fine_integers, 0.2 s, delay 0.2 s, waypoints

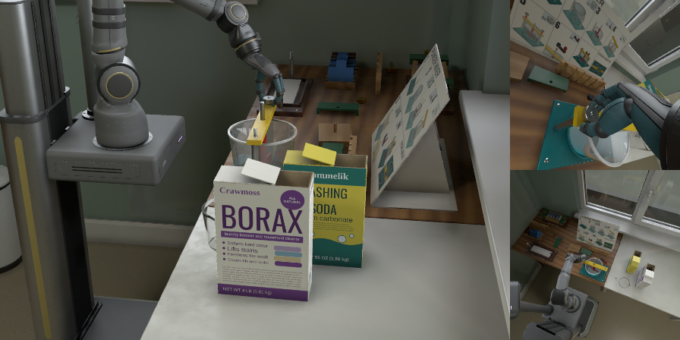R 425 50 174, -1 0 -100, 85 -52 -1, 30, tips 12 17 105, 18 60 106, 3 60 105. Base. Camera 692 -1731 821, -15 89 -42, 99 16 -1
42537,4994,17414,-27312,-15353,117,3030,1232,1734,10463,1830,6043,10552,342,6005,10480,0,0,0

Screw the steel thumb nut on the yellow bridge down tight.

42537,4994,17614,-18192,-25639,9,2963,1184,1824,10454,1732,6081,10554,344,6078,10477,2,16,1
